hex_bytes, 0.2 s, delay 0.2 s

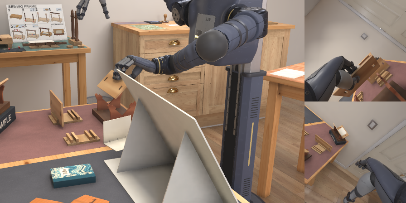R -241 176 1741, 0 100 0, -89 0 -46, 96, tips 15 -12 123, 21 106 124, 4 106 125, -13 107 122, -28 104 102. L -114 360 1412, -70 63 -34, 64 76 8, 0, tips 17 -40 123, 22 -58 124, 4 -54 122, -12 -53 120, -27 -55 108. Base. Camera 510, 1 30 95, 100 -2 0

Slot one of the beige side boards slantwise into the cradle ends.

8008008008008008000008008008008008008008008008008008008008008008008158DF82585F7EF7FDFF2800800800800800800800800800800800800800800800800800800
